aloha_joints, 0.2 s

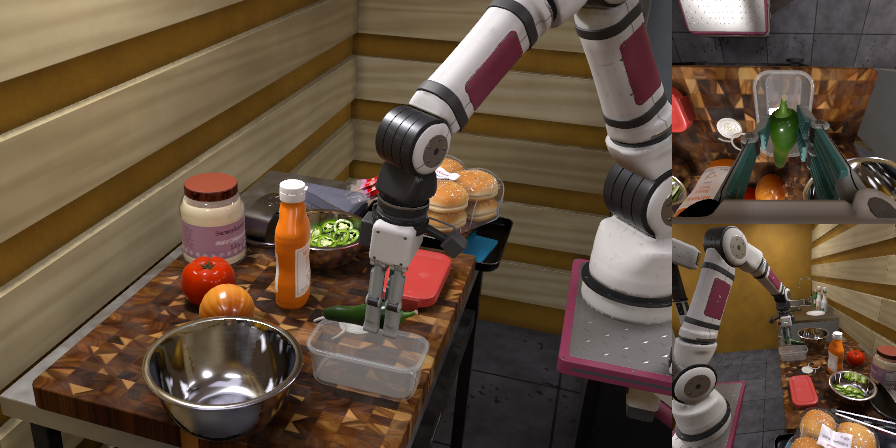R joints -40 23 14 105 -12 50 60, 606 371 150, 8 0 -100, 0 100 0, 31. Torso joints 404. Camera 391 1212 691, 29 -85 -43, -94 -33 2
[-0.703, 0.400, 0.238, 1.839, -0.216, 0.873, 1.053, 0.26, 0.404]

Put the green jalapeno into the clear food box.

[-0.717, 0.447, 0.220, 1.871, -0.234, 0.797, 1.085, 0.17, 0.404]
